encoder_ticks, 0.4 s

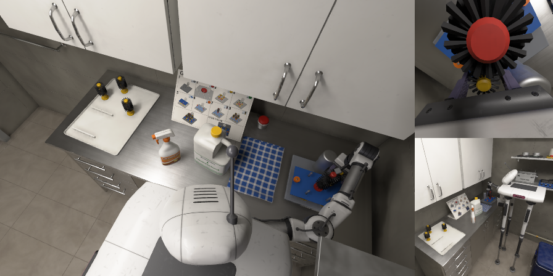R joints 77 96 -82 62 91 -101 15, 684 -465 128, -1 0 -100, 50 87 0, 62. Torso joints 677. Base. Camera 64 -28 1124, 51 16 -85, 35 -94 3
2928,3136,1120,2752,3085,903,2218,62,677,0,0,2048

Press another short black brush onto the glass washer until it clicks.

2981,3156,1173,2841,3072,937,2254,62,677,0,0,2048
